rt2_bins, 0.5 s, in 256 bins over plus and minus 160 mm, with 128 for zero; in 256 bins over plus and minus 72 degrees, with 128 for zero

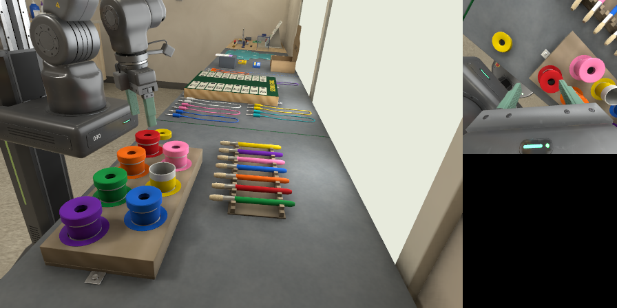R 299 -47 127, 4 11 -99, 86 -52 -3, 78. Camera 693 -635 382, -23 86 -46, 95 30 7

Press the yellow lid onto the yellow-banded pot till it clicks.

0 104 220 115 130 124 172 75
